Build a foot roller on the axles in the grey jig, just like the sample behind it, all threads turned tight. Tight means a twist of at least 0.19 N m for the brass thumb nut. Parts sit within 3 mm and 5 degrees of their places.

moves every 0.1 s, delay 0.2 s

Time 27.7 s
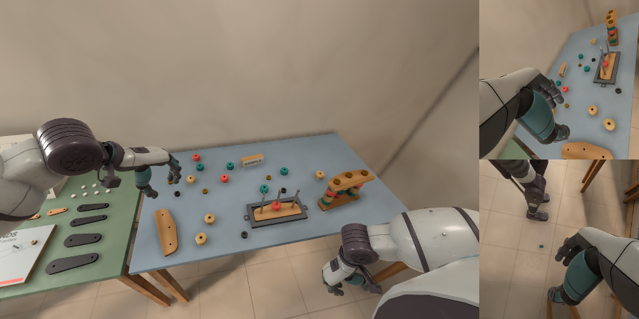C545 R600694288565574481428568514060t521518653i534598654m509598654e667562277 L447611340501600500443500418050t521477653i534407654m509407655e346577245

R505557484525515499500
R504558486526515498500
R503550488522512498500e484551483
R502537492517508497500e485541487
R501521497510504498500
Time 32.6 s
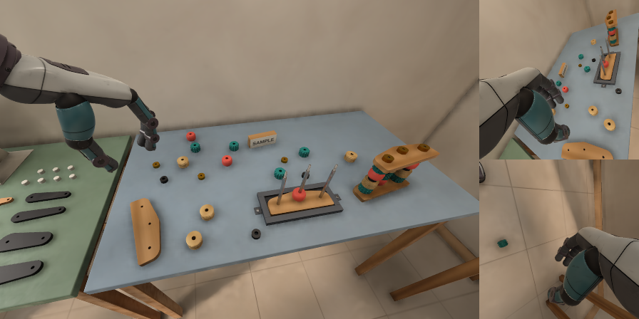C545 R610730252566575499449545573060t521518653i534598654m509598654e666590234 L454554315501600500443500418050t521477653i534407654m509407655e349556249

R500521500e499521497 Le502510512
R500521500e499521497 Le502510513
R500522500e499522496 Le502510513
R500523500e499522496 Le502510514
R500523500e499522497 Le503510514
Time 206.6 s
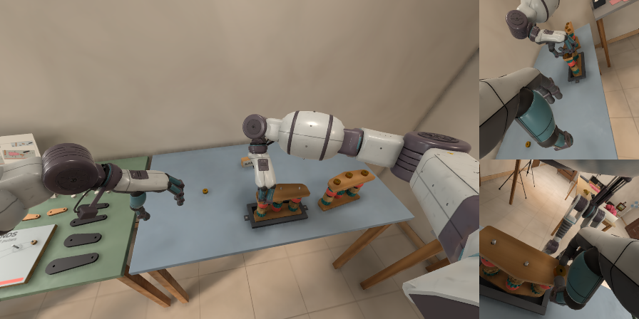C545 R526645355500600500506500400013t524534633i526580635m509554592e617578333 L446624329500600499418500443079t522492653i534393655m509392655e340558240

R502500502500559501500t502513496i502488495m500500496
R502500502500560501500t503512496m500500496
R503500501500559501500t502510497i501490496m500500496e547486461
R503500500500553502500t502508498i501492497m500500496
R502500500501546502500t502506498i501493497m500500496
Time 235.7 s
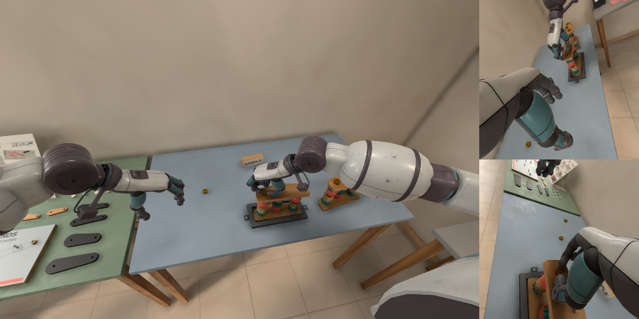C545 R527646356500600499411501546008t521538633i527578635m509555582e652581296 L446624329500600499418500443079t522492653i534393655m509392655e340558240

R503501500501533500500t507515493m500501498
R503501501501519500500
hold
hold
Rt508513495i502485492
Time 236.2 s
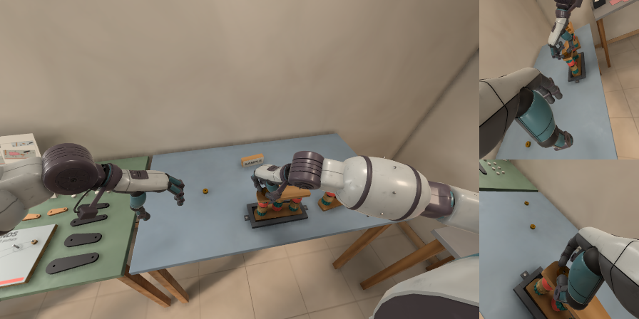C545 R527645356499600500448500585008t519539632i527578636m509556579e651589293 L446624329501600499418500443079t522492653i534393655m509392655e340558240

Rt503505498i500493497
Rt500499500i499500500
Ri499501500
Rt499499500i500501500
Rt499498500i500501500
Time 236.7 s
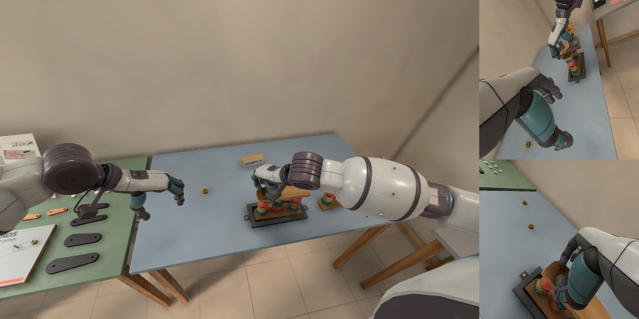C545 R527646356500600500448500586009t520538632i527580636m509556578e650590293 L446624329500600499418500443079t522492653i534393655m509392655e340558240

R501501499500501500500t499497500i500502500
Rt501494500i500505499m500499503
Rt503496501i499505499m500498508
Rt504497501m500498509
Rt504499501i499501500m500499509
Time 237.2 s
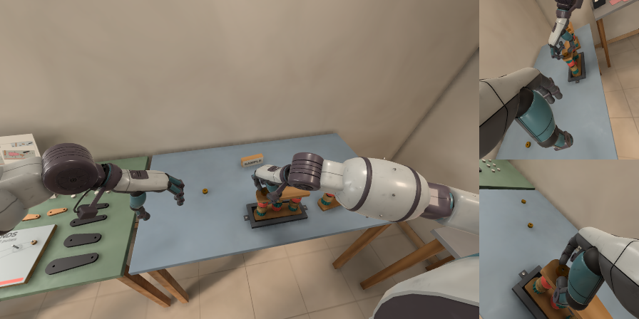C545 R527646356500600500449500586015t519534632i527584635m509555580e650590293 L446624329500600499418500443079t522492653i534393655m509392655e340558240

Ri499499500m500501507
hold
hold
R500499500m500500501
R498489501500499500500
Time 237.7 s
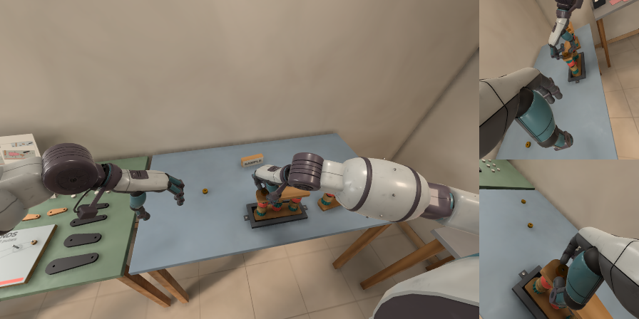C545 R527646355500600500449500586017t524532633i525585635m509554592e650590293 L446624329500600499418500443079t522492653i534393655m509392655e340558240

R495477503500496500500t500498500i500501500
R481477510500486500500
R464485518500474500500e477504530
R451494525499466500500
R445498529499461500500
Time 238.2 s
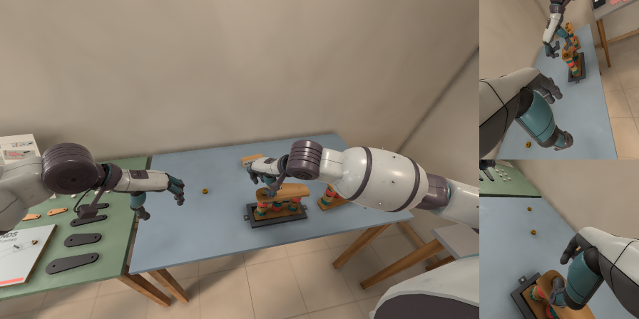C545 R522638359500600500438500578019t524531633i525586635m509554592e648589297 L446624329500600499418500443079t522492653i534393655m509392655e339558241

R442502529500459500500
R442505529500459501500
R444512527500459501500
R446522526500461501500
R450534523500464501500
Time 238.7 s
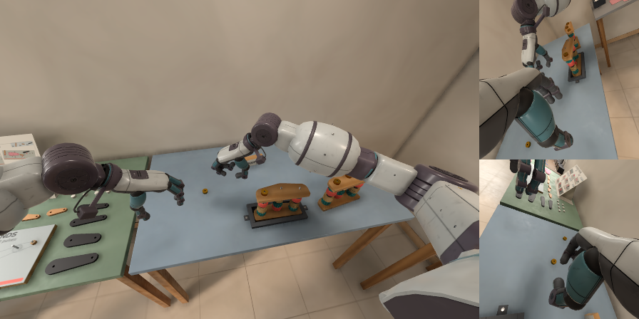C545 R493639373501600499401501517020t524530633i525586635m509554592e623595320 L446624329500600499418500443079t522492653i534393655m509392655e340558240

R455543521501468500500
R462549518501473500500
R468551515501477500500
R475545512501481500500
R482534509502486500500
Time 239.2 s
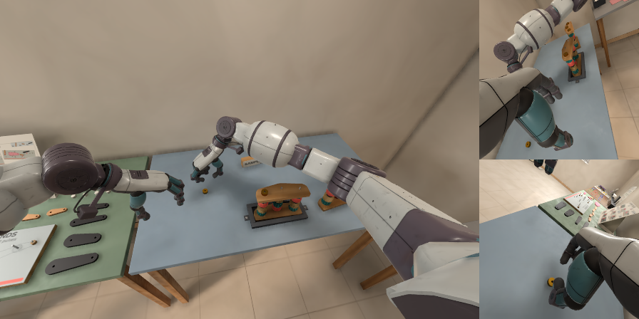C545 R469660384500600498409499458020t524530633i525586635m509554592e585602335 L446624329500600499418500443079t522492653i534393655m509392655e340558240

R490520506502492500500
R497508502
hold
hold
hold
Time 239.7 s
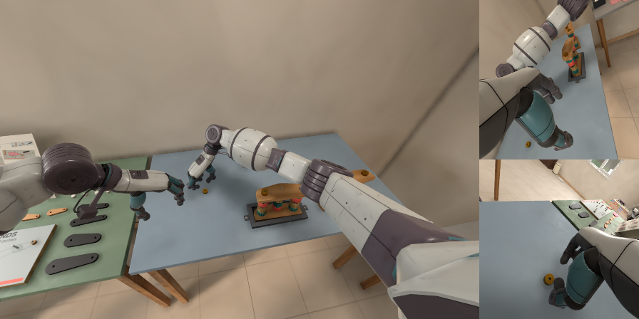C545 R462673387500600499418499442020t524530633i525586635m509554592e566605337 L446624329500600499418500443079t522492653i534393655m509392655e340558240

Re502491505
R499500500e504482510
Re505478513
Re505479512
Re504478512
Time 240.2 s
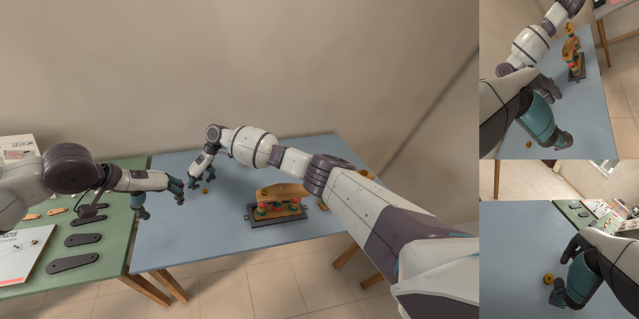C545 R462673388500600500418500442020t524530633i525586635m509554592e567602339 L446624329500600499418500443079t522492653i534393655m509392655e340558240

Re502476512
Re500477511
Re500478510
hold
R501500501
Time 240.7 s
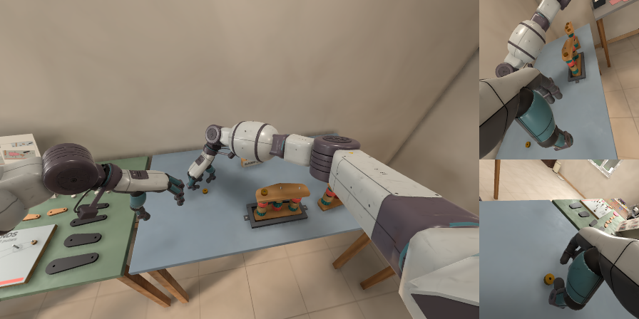C545 R462673387500600500418500442020t524530633i525586635m509554592e569589345 L446624329500600499418500443079t522492653i534393655m509392655e340558240

hold
hold
hold
R500503500
R500516499e495504499
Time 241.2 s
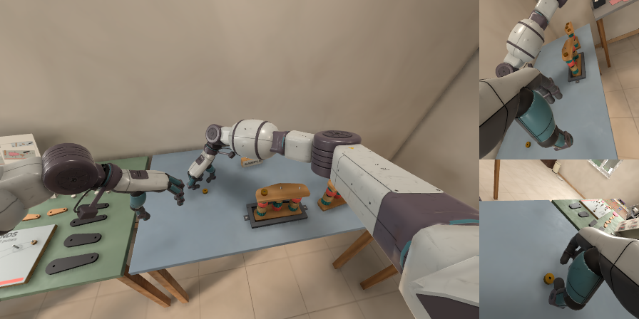C545 R462673388500600500418500443020t524530633i525586635m509554592e569586347 L446624329500600499418500443079t522492653i534393655m509392655e340558240

R500529499
R500533499
R499527500t500501500i500498500
R500514501t500505500i500495500
R500505500t500508500i501492500
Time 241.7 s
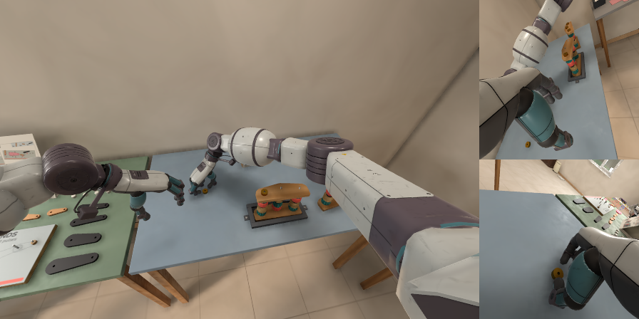C545 R462684387500600499418499442020t524530633i525586635m509554592e566591345 L446624329500600499418500443079t522492653i534393655m509392655e340558240

Rt500509500i500495500
R500501499t500503500i500495500
Rt501498499i501498499
Rt501504497i501491497m500500497
Rt502512494i503486493m500499496
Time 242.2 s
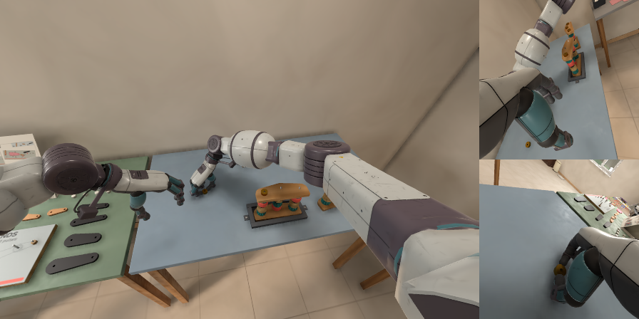C545 R462686388500600500418499443010t524537634i526579635m509554592e564593344 L446624329500600499418500443079t522492653i534393655m509392655e340558240

Rt502514494i503486493
Rt502516494i503484493m500500496
Rm500500496
Rt501516494m500500496
Rm500500496
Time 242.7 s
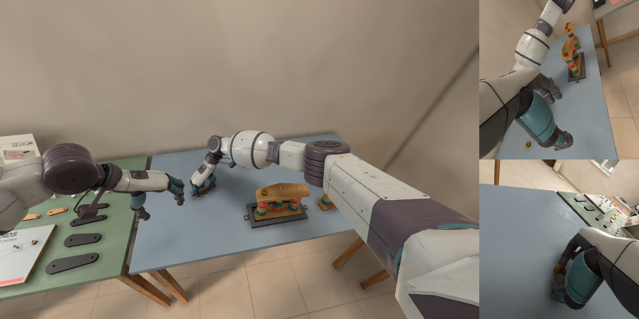C545 R462687387500600500418500442008t525537632i527577634m509554587e564593344 L446624329500600499418500443079t522492653i534393655m509392655e340558240

Rt501515494i503485493m500500496
R500499500t501514494m500500496
R501487500t501513495i502486494m500501497
R504472499500499500500t501512495m500501498e512483507
R514455497500495500500i501487494m500502498e523474509
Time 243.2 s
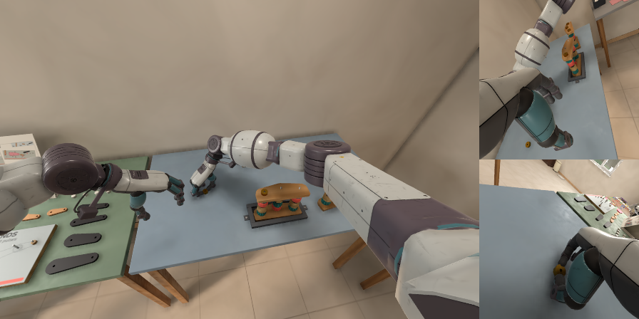C545 R462686387500600499418500442008t524537633i528577635m509554581e564593344 L446624329500600499418500443079t522492653i534393655m509392655e340558240

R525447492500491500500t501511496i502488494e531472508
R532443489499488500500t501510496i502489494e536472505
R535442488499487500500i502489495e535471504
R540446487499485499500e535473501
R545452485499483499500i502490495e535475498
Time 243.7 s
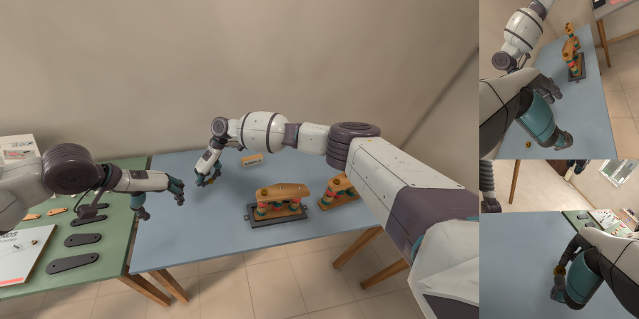C545 R473660384500600501427500432009t524537633i526576635m509556579e578580348 L446624329500600499418500443079t522492653i534393655m509392655e339558240

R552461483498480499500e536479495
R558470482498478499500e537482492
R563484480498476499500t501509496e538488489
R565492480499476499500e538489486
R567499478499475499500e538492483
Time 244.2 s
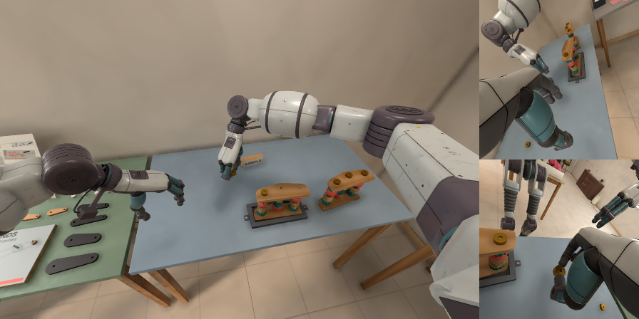C545 R500639375500600501455501411009t524537633i527576635m509556579e599567345 L446624329501600499418500443079t522492653i534393655m509392655e340558240

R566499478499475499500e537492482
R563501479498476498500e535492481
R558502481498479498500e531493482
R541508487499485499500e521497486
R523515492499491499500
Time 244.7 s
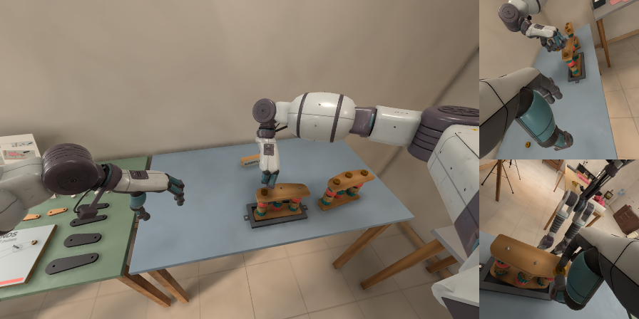C545 R533638364499600501497501400009t524537632i527576635m509556579e620563336 L446624329500600499418500443079t522492653i534393655m509392655e339559240

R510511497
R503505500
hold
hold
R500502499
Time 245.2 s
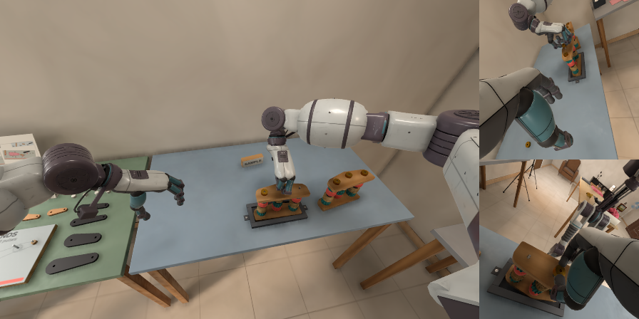C545 R543642361500600500508500400009t524537632i527576635m509556579e626562331 L446624329500600499418500443079t522492653i534393655m509392655e340558240

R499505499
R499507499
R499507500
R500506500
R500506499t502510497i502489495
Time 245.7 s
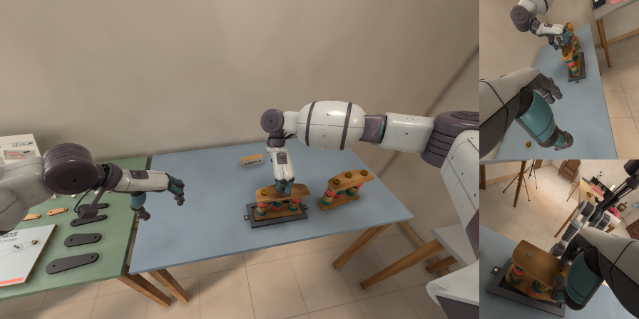C545 R542644361500600500508500400009t524537632i527576635m509556579e626563331 L446624329500600499418500443079t522492653i534393655m509392655e340559240

Rt502511496i502488494
Rt502513496i502487494
R501504500
hold
hold
